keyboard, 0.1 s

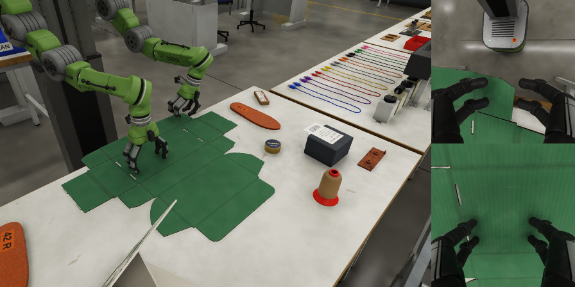R -210 645 768, 1 100 0, 70 0 71, 90, tips 18 -53 147, 18 53 147, -18 54 147, -18 -53 147. L -128 659 1083, -33 94 -8, 63 28 72, 46, tips 18 31 131, 18 -31 131, -18 -31 130, -18 30 130. Base. Camera 663, 2 60 80, 100 -3 0

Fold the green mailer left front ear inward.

L> a5 r2 s5 x1
